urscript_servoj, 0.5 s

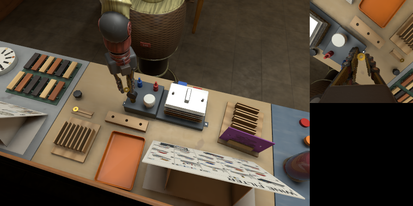R joints -3 24 16 101 -1 37 -34, 596 29 176, 2 -1 -100, 62 -79 2, 21. Torso joints 279. Base. Camera 983 227 785, -49 -10 -87, -23 97 2
servoj([-0.0547, 0.4254, 0.2860, 1.7658, -0.0174, 0.6444, -0.5975])
rq_move(214)
set_torso([0.279])
set_base([0.000, 0.000, 0.0000])

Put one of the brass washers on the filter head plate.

servoj([-0.2793, 0.3695, 0.3023, 1.8103, -0.0108, 0.6418, -0.0013])
rq_move(219)
